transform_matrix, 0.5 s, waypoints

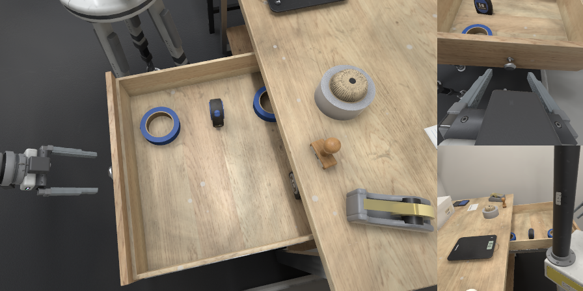R 502 351 87, -48 51 -71, 73 68 -1, 80. Camera 462 718 716, -28 -21 -94, -55 84 -3
matrix: -0.483 0.729 -0.484 0.502 0.524 0.684 0.507 0.351 0.701 -0.009 -0.713 0.087; gripper: 0.080

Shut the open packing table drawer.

matrix: -0.498 0.712 -0.495 0.482 0.503 0.702 0.503 0.371 0.706 0.002 -0.708 0.056
